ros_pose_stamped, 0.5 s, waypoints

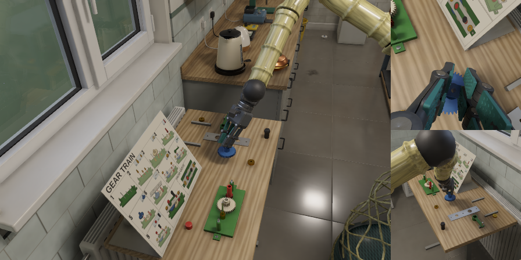R 812 -133 104, 49 30 -82, 52 -85 0, 17. Camera 874 882 924, 5 -80 -60, -100 -1 -6
pose: {position: {x: 0.8124, y: -0.1330, z: 0.1042}, orientation: {x: -0.918, y: -0.258, z: -0.289, w: 0.082}}
gripper: {position: 0.0174}

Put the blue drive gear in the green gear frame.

pose: {position: {x: 0.8344, y: 0.0457, z: 0.1584}, orientation: {x: -0.953, y: 0.013, z: -0.301, w: -0.003}}
gripper: {position: 0.0081}
